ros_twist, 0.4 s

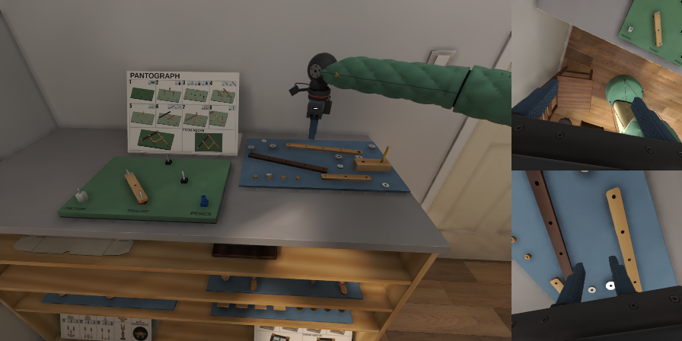R 879 -290 103, -1 0 -100, 90 -43 -1, 37. L 548 542 485, 0 0 -100, 0 -100 0, 110. Base. Head -6 34. Camera 149 -8 465, 82 -9 -57, -11 -99 0

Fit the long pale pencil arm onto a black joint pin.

right_twist: {linear: {x: 0.048, y: -0.195, z: -0.024}, angular: {x: -0.01, y: 0.00, z: 0.21}}
right_gripper: {position: 0.037}
left_twist: {linear: {x: 0.000, y: 0.000, z: 0.000}, angular: {x: 0.00, y: 0.00, z: 0.00}}
left_gripper: {position: 0.110}
cmd_vel: {linear: {x: 0.000, y: 0.000}, angular: {z: 0.000}}
head: {pan: 0.00, tilt: 0.00}
